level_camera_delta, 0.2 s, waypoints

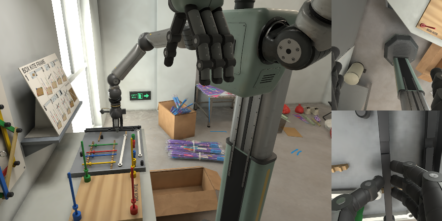R -288 611 1177, 0 100 1, -11 -1 99, 6, tips 0 -12 144, 23 13 146, 0 12 147, -23 11 146. L 43 67 378, 0 100 0, -47 0 88, 126, tips 0 76 145, 23 -74 147, 0 -74 147, -23 -74 147. Base. Camera 670, 1 38 93, 100 -2 0

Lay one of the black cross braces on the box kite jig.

R509459473500499500494t500519490i500490496m500488496r500489496 L500500500500500500500 B500500500
